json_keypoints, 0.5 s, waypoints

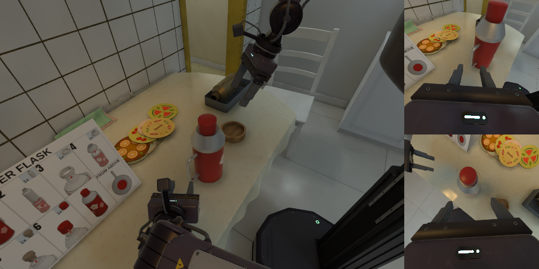R 427 -104 362, 40 14 -91, 33 -94 0, 90. L 553 130 199, 13 -87 -47, -99 -15 -1, 40. Base. Camera 415 413 689, 17 -70 -70, -98 -20 -4
{"right": {"points": [378.9, -120.5, 470.9, 408.9, -52.1, 362.0, 444.9, -156.3, 362.3]}, "left": {"points": [536.8, 234.7, 255.6, 522.7, 125.7, 198.8, 582.5, 134.5, 199.2]}, "base": [0.0, 0.0, 0.000]}

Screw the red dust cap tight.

{"done": true}
